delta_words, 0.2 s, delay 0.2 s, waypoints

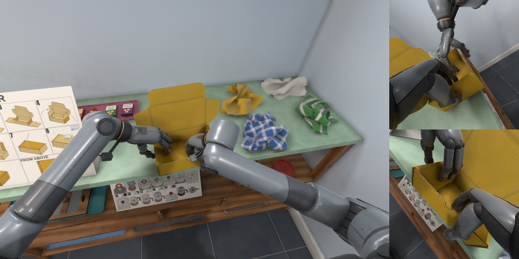R 8 554 371, 1 99 -10, -50 10 86, 61, tips 17 8 124, 27 85 125, 6 85 124, -16 85 121. L -125 528 383, 21 98 6, -94 22 -27, 31, tips 17 -24 123, 26 -71 124, 6 -73 124, -15 -70 121. Base. Camera 1396, 0 73 68, 100 0 0

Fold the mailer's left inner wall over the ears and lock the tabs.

R right 1 down 15 near 1 tipnear 2 open 11t500500500i500500500m500520502r500500500 L left 5 down 17 away 2 tipnear 3 tipleft 10 close 9t500496500i500505499m500503500r500500500 B500500500
